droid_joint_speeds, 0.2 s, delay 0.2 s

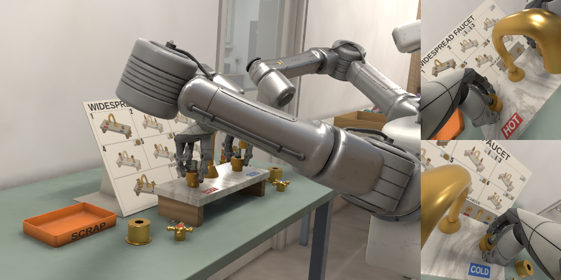R joints 109 56 -87 114 -103 82 -84, 556 -97 109, -1 2 -100, 97 -24 -1, 39, tips 14 24 134, 26 79 135, 7 79 135, -11 45 61. L joints 103 65 -83 115 -102 66 -116, 557 107 107, 0 1 -100, -97 25 1, 40, tips 14 -22 134, 26 -78 136, 7 -79 134, -11 -45 61. Torso joints 555. Base. Camera -113 996 428, 56 -80 -21, -81 -58 5

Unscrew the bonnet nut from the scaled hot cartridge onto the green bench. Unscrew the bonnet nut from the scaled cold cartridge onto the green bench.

[0.01, -0.13, -0.03, -0.17, 0.18, 0.27, 0.47, 0.67, 0.000, 0.000, 0.000, 0.000, -0.012, 0.000, 0.003, 0.014, 0.001, 0.000, 0.000, 0.000, -0.19, 0.04, 0.10, -0.13, 0.41, -0.15, -0.91, 0.82, -0.001, 0.006, 0.000, 0.000, 0.000, 0.000, 0.000, 0.013, 0.001, 0.000, 0.000, 0.000, 0.001, 0.000, 0.000, 0.00]
